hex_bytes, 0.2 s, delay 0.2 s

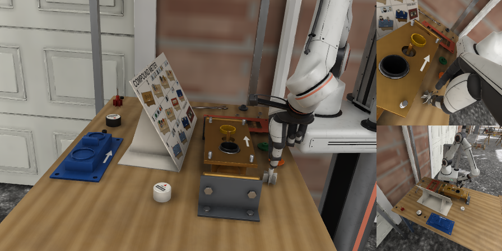R 264 434 802, -1 100 1, 13 -1 99, 6, tips 21 47 177, 22 87 178, 9 62 106, -14 57 94, -30 55 84. Base. Camera 516, 2 40 92, 100 -6 0

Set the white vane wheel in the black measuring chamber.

800800800800800800F39800800800800800800800800800800800800800800800800800800
